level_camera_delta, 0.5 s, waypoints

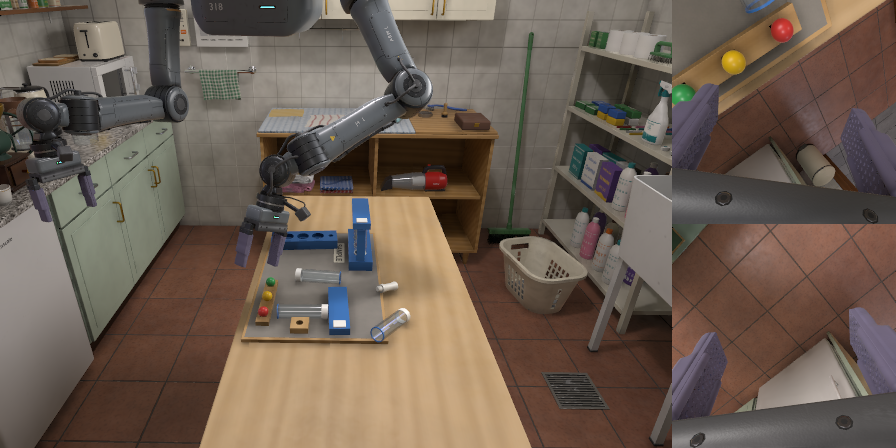R -599 443 955, 10 99 -11, -52 -4 -85, 94. L -177 555 917, -23 91 -35, -57 -42 -71, 94. Base. Camera 687, 0 45 89, 100 0 0

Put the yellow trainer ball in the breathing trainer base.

R500500500 L512528506468590464453 B500500500
